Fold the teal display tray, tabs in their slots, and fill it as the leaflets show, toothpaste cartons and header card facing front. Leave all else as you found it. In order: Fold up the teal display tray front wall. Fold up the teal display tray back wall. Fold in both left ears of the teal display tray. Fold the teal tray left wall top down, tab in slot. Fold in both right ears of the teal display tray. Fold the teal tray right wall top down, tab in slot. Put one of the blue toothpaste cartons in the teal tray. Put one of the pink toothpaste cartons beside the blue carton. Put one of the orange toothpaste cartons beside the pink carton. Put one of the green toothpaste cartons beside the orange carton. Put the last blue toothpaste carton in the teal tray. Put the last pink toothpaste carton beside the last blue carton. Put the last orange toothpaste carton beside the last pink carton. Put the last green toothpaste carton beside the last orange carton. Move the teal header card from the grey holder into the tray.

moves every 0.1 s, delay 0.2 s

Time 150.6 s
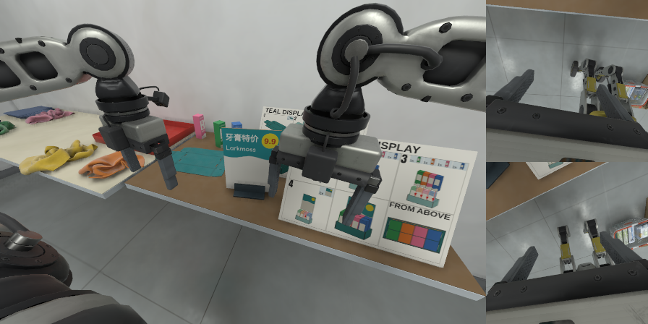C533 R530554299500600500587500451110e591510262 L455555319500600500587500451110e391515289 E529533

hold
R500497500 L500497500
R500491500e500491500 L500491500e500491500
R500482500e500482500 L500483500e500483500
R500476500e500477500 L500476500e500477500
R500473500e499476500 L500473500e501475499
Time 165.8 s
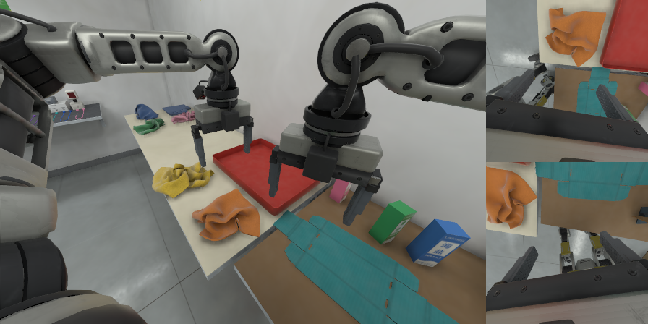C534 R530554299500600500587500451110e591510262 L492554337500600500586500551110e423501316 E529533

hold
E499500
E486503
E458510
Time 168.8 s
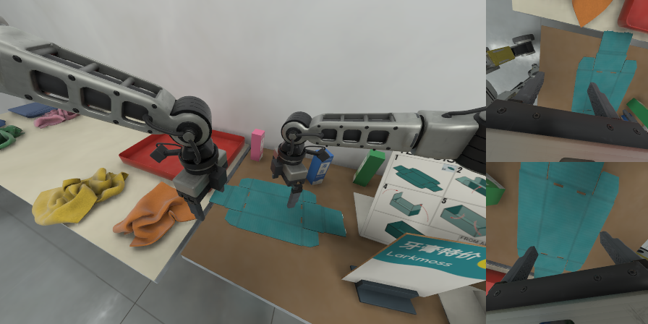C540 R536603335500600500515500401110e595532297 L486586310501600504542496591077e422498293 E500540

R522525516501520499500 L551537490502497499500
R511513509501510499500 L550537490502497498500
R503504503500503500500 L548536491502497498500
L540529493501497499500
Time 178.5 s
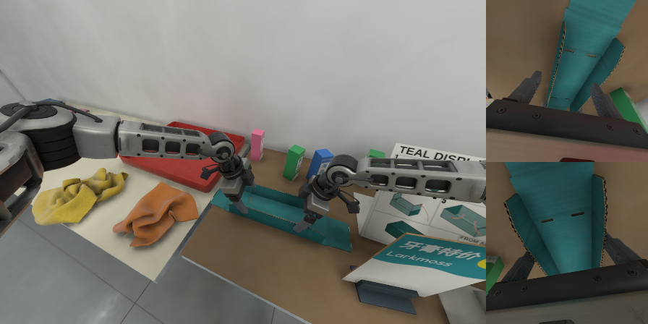C540 R548619324476597509466500406110e616540279 L503608335529595508530483594100e425528303 E500540

R500500500
L500500500
L500502501
L499513505500501500500
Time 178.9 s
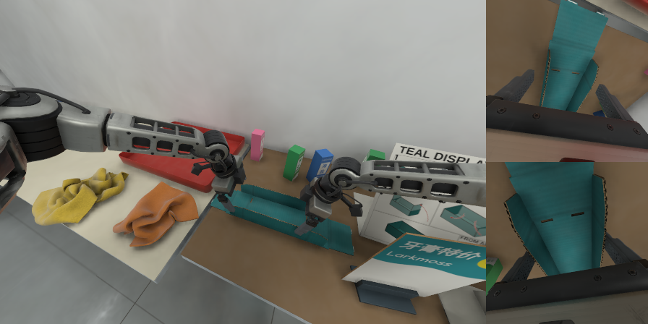C540 R549619323476597509466500406110e616540278 L499608337523596514530479593110e425527303 E500540

L499523509500502500500
L502521514500502500500
L506514515499501500500
L507514511495501502500
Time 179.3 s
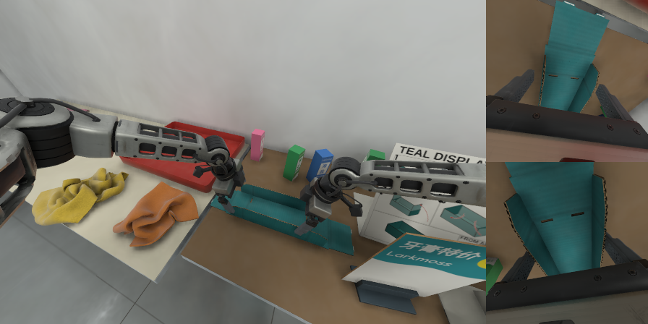C540 R549619323476597509466500406110e616540278 L499615341523596513532480593110e427532304 E500540

L505519506491502504500
L503523502488502505500
L502524499488502505500
L502515496492502503500
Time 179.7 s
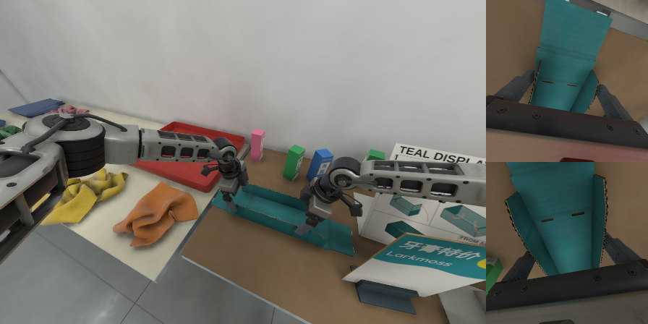C540 R549619323476597509466500406110e616540278 L501622344519598501535493594110e436540305 E500540

L501505495
L500500496
hold
hold
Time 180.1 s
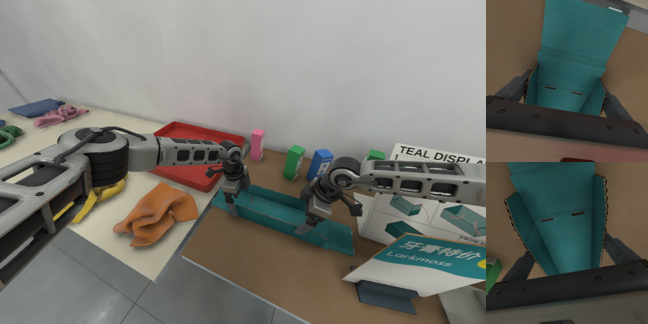C540 R549619323476597509466500406110e616540278 L501626342516598493536500593110e440543305 E500540

L500500500500500500460
L500500500500500500460
L500500500500500500490
L500500500500500500468
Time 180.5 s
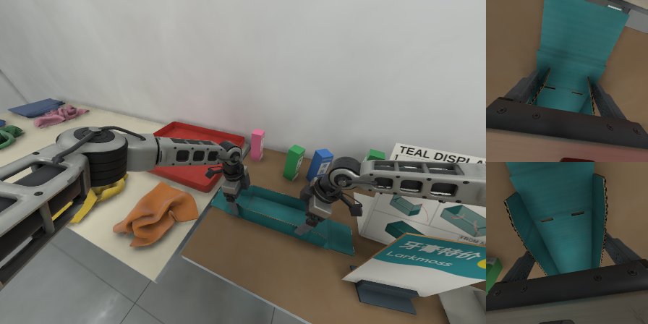C540 R549619323476597509466500406110e616540278 L501626342516599494536500593070e440543305 E500540

hold
hold
hold
hold
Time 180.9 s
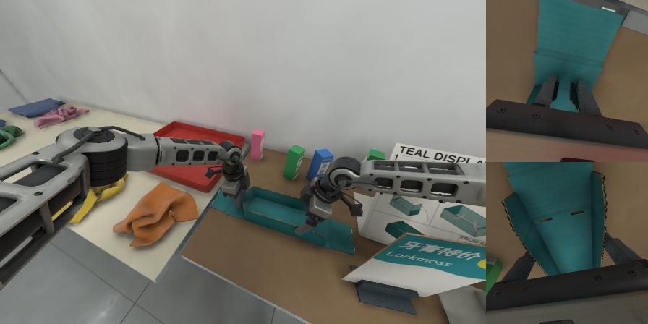C540 R549619323476597509466500406110e616540278 L501626342516599494536500593038e440543305 E500540

L502500499
L509500497500500499500
L517500494500500498500
L521500492499500498500
L521500491499500498500
